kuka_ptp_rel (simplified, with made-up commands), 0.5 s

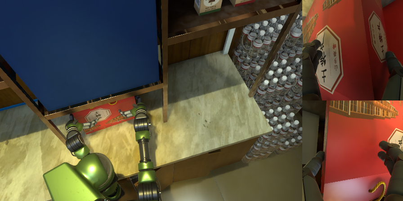R joints -65 58 41 -4 -27 -113, 394 608 208, -21 83 -52, -94 -32 -13, 108, tips 0 -65 145, 12 60 146, -12 60 146. L joints 99 -3 138 18 -64 -135, 140 687 189, 63 55 -55, -54 82 19, 126, tips 0 77 144, 12 -71 147, -12 -71 147. Torso joints 571. Camera 171 -152 1571, 22 45 -86, 85 -52 -5

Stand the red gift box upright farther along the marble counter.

R: PTP_REL {A1 -0.05, A2 0.23, A3 3.13, A4 -0.01, A5 -3.35, A6 0.01}
R: GRIP(93.2)
R: SET_thumb({thumb_x 0.0, thumb_y 3.6, thumb_z 0.2})
L: PTP_REL {A1 0.06, A2 2.47, A3 1.81, A4 -0.58, A5 -4.02, A6 1.55}
L: GRIP(114.2)
L: SET_thumb({thumb_x 0.0, thumb_y -4.4, thumb_z 1.1})
